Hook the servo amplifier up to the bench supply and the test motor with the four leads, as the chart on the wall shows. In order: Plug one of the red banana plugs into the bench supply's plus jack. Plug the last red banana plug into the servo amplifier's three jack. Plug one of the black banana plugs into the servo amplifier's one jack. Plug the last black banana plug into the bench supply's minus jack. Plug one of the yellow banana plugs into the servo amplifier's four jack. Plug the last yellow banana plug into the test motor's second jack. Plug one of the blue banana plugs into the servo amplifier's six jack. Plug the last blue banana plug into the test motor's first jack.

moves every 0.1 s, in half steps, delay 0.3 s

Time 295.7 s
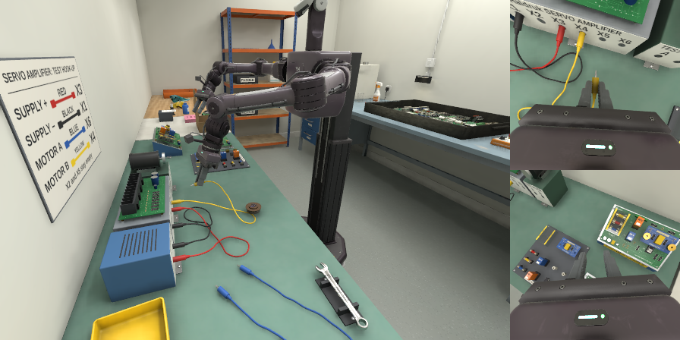C525 R420570587459574447421500562032e510517667 L446604451465592482455500589011e535522430

L451502595500514502500e439502563
L453508585500512500500e442502567
L454518557500508500500
L459532527500504500500
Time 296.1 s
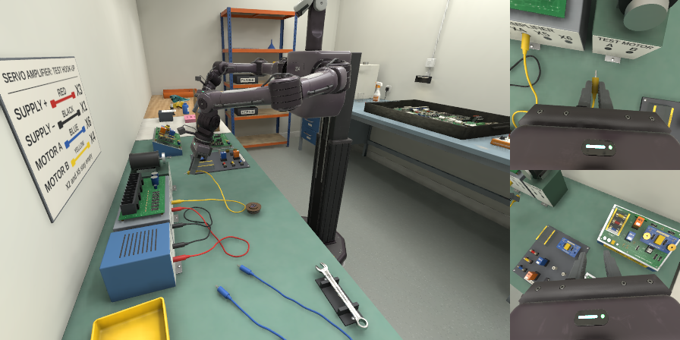C525 R420570587459574447421500562032e510517667 L434604474463592486465500594011e520523443

L469530505502502502500
L483520495
L495508493
hold
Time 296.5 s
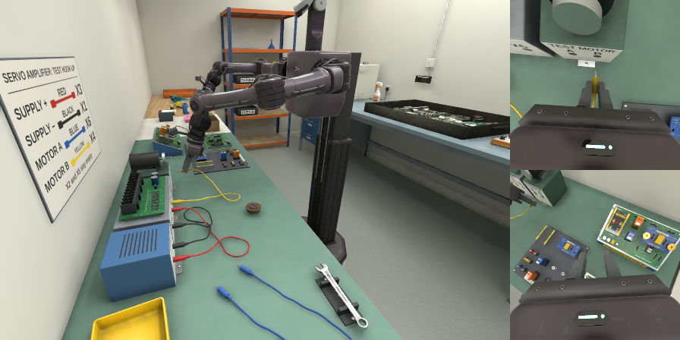C525 R420570588459574447421500562032e510517667 L425610483463592488469500595011e513526454

L502498498
L502498500
L500498500
L491498494
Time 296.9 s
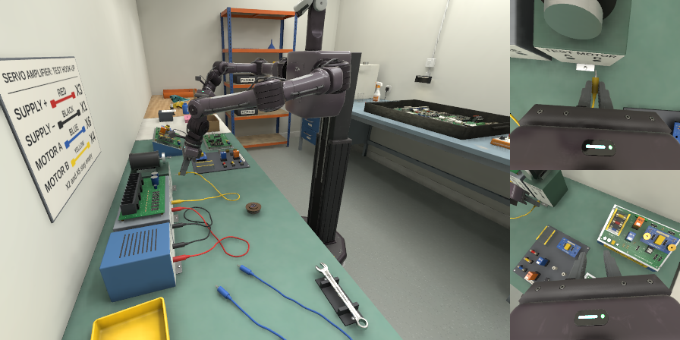C525 R420569587459574447421500562032e510517667 L424612482462592488469500595011e512527454

L481496491498500498500
L483496491
L487496494
L487498494
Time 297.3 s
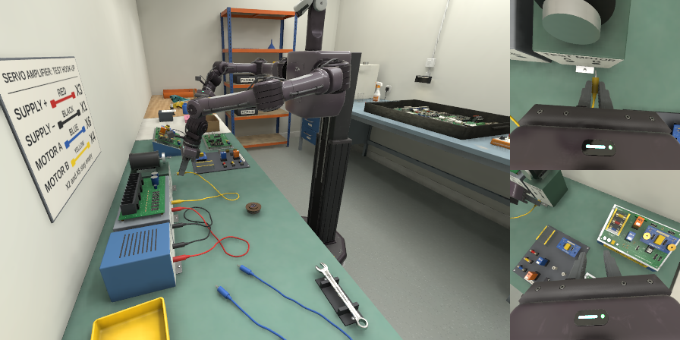C525 R420570587459574447421500562032e510517667 L421611481463592488469500595011e511527457

L485498493
L483498493
L481498493
L479498492
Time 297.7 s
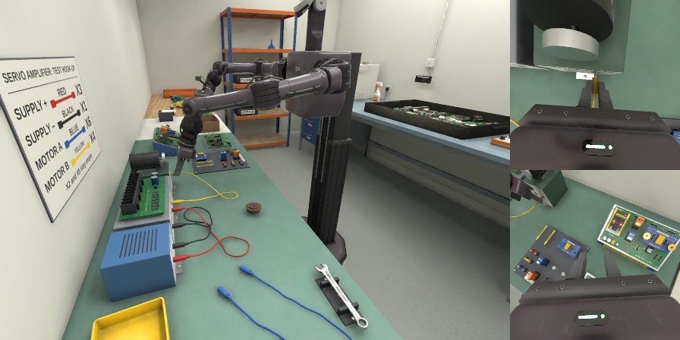C525 R420569587459574447421500562032e510517667 L418611480464593488469501595011e509527461

L475498490
L475498490501500506500
hold
L489496496
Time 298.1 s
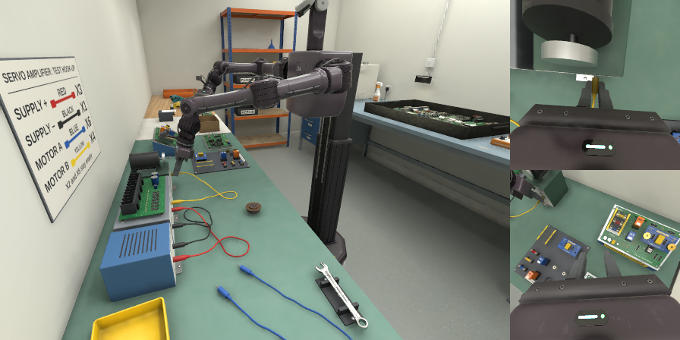C525 R421569588458574447421500561032e510517667 L417611480466593488469501595011e508527465

L494496497
L496496497
hold
hold
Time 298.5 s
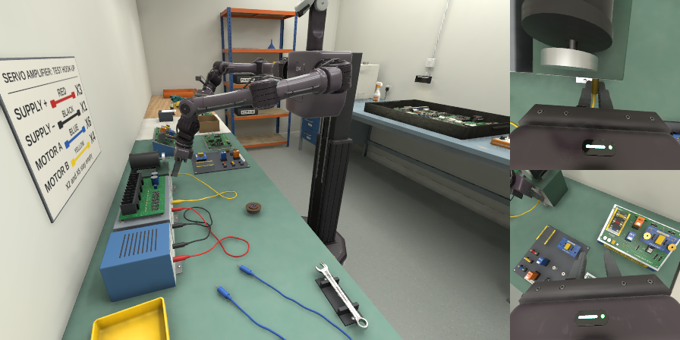C525 R420570587459574447421500562032e510517667 L416612479465593488469501595011e508527463

L502496500
L508496503
hold
hold
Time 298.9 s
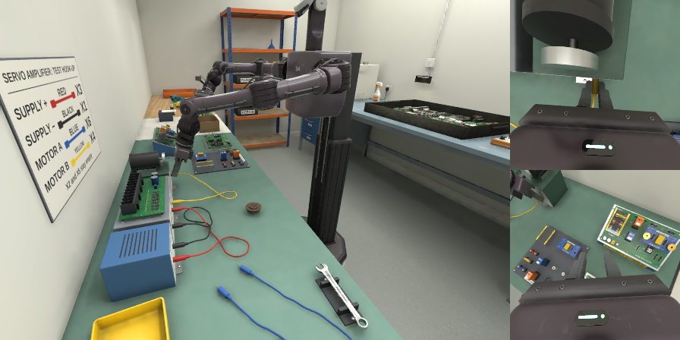C525 R420570588459574447421500562032e510517667 L416612479464592488469501595011e509527462

hold
hold
L504496499
hold
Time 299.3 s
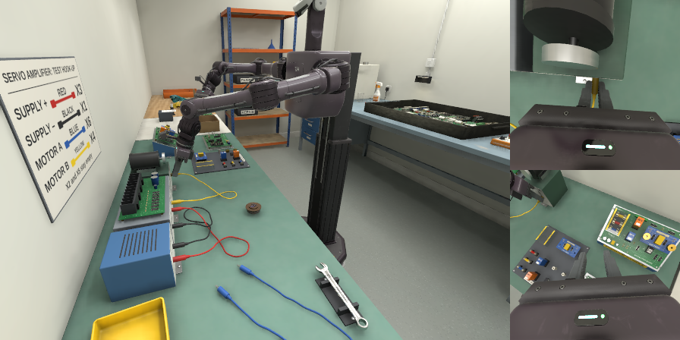C525 R419570587459574447421500562032e510517668 L416612479463592488469500595011e509527461

hold
hold
L504498499
hold
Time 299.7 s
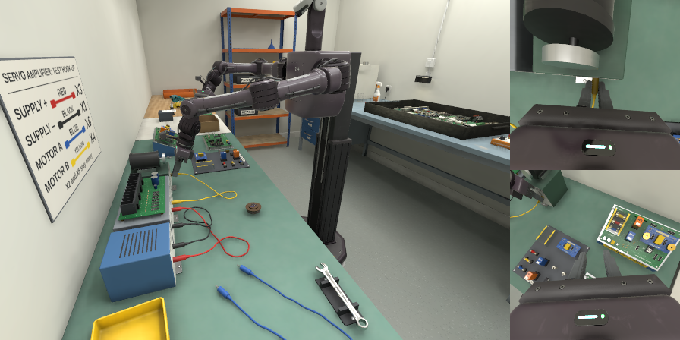C525 R420570587459574447421500562032e510517668 L416612479463592488469500595011e509527461

hold
hold
L504498499500500500516
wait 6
L508490499
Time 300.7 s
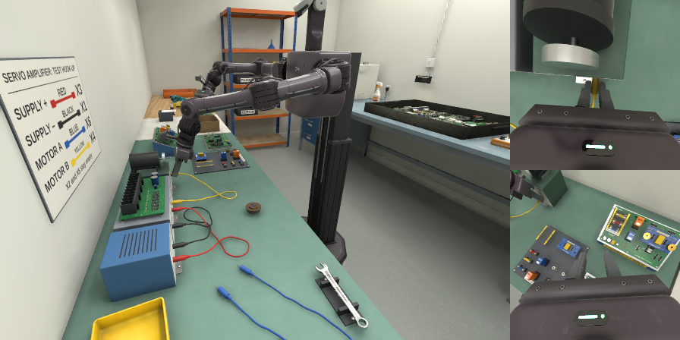C525 R420570587459574447421500562032e510517667 L416612479463592488469500595027e509527461

L516478503
L526468492500504500500
L537462474500510500504
L549468448500516500500
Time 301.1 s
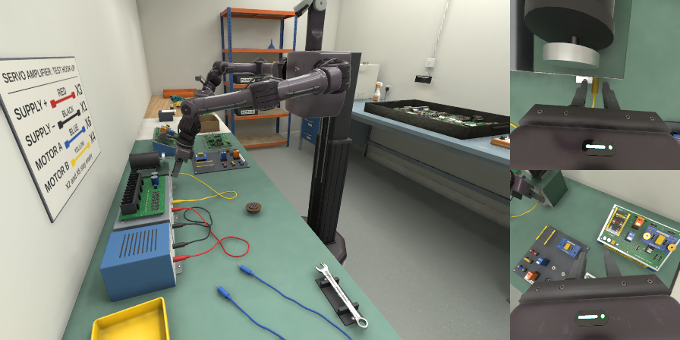C525 R420570587459574447421500562032e510517667 L417610479463592488469500595027e510527459

L557482425500520500500
L562490411500524500500e568484420
L562490409502526500500
L562490411502526500500
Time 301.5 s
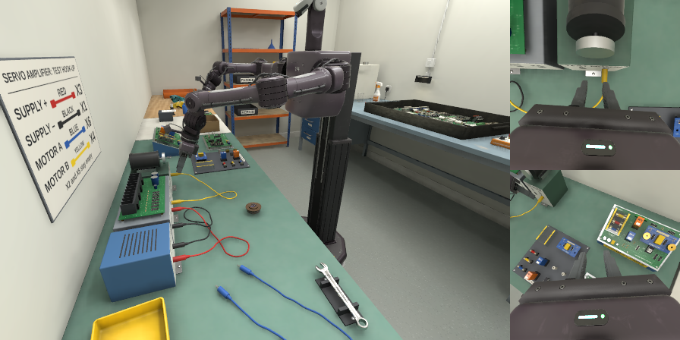C525 R420570588459574447421500562032e510517667 L426604471462592491478501598027e520523443

L562492411500526500500
L562492411500526500500
L562492409500526500500
L562492409500524500500e562486472
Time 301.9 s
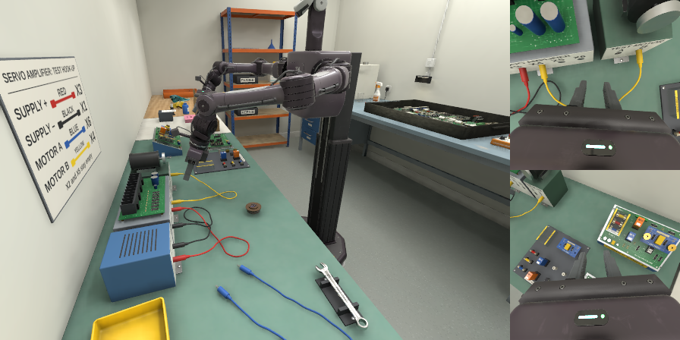C525 R420570587459574447421500562032e510517667 L439602451461592499498500600031e538520428

L564492409500524498500
L562492409500526500500
L562492411500526500500
L564490411500526500500
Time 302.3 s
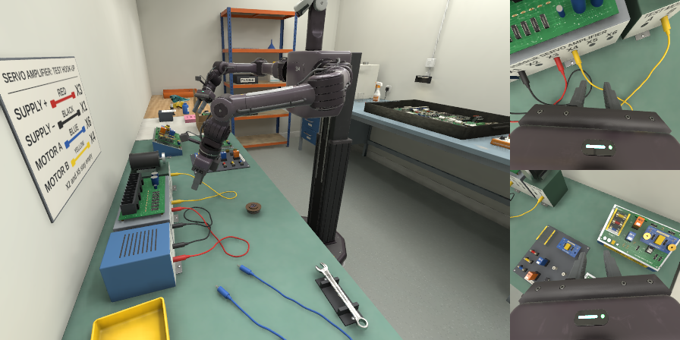C525 R420569587459574447421500562032e510516667 L453600431462592507518500598031e554518421

L564492411500526500500
L562492411500526500500
L562490411500526500500
L561492413498524500500
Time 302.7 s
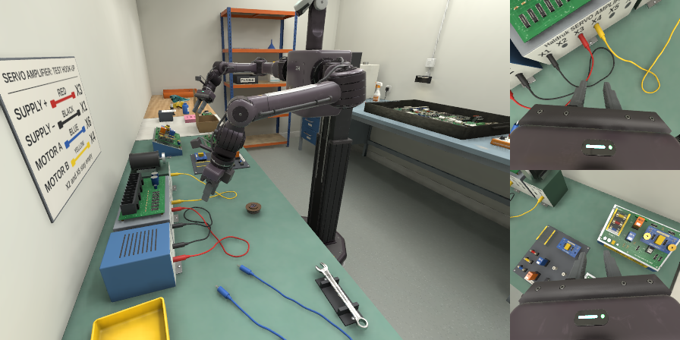C525 R420570587459574447421500562032e510516667 L467598411464592515537500593031e564517419

L559494417498524500500e470486507
L548492433500520500500e460486511
L532490457500514500500e460496509
L518496479
